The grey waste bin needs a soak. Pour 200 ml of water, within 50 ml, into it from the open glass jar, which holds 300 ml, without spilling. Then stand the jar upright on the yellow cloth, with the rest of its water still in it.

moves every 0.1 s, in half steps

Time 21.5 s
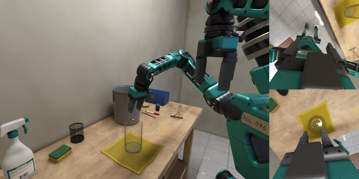C515 R500571422479594527576498565045e565507456 L555522354500600500483500598094e584489290

hold
hold
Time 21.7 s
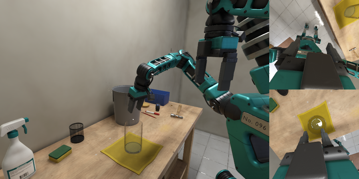C515 R500571422479594527576498565045e565507456 L555522354500600500483500598094e584489290

hold
hold
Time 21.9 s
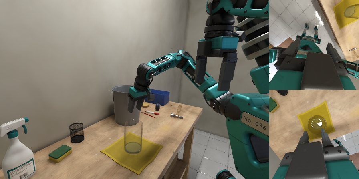C515 R500571422479594527576498565045e565507456 L555522354500600500483500598094e584489290

done
